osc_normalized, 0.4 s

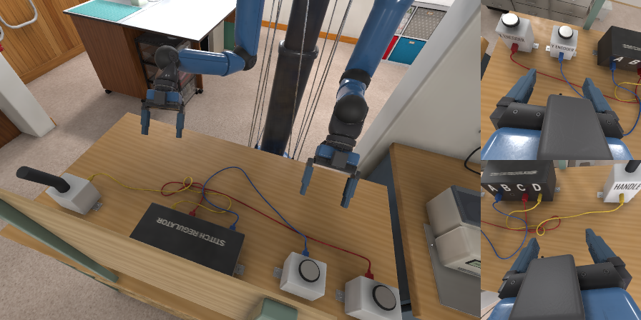R 477 -402 139, 74 8 -67, 10 -99 0, 94. L 612 80 152, 74 -11 -67, -15 -99 0, 94. Base. Camera 940 -109 632, -64 -6 -77, -17 98 6

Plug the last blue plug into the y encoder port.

done
